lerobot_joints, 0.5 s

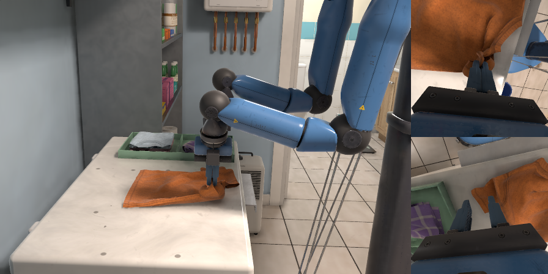R joints -13 -1 109 0 -109 13, 415 -139 78, 0 0 -100, 0 100 0, 35. L joints -8 2 103 16 -102 102, 443 105 71, 1 -27 -96, -100 -1 -1, 5. Torso joints 787. Base. Camera 433 1150 502, 3 -96 -29, -100 -4 2
{"right_j1.pos": -12.8, "right_j2.pos": -0.9, "right_j3.pos": 109.1, "right_j4.pos": 0.1, "right_j5.pos": -108.5, "right_j6.pos": 13.0, "right_grip.pos": 38, "left_j1.pos": -7.9, "left_j2.pos": 1.7, "left_j3.pos": 103.4, "left_j4.pos": 15.7, "left_j5.pos": -101.9, "left_j6.pos": 102.3, "left_grip.pos": 5, "t1.pos": 786.5, "forward.pos": 0.0, "left.pos": 0.0, "turn_left.pos": 0.0}

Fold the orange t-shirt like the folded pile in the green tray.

{"right_j1.pos": -14.0, "right_j2.pos": -1.5, "right_j3.pos": 103.5, "right_j4.pos": 0.1, "right_j5.pos": -102.3, "right_j6.pos": 14.1, "right_grip.pos": 38, "left_j1.pos": 4.4, "left_j2.pos": -2.7, "left_j3.pos": 104.7, "left_j4.pos": 28.5, "left_j5.pos": -101.2, "left_j6.pos": 94.2, "left_grip.pos": 0, "t1.pos": 786.6, "forward.pos": 0.0, "left.pos": 0.1, "turn_left.pos": 0.0}
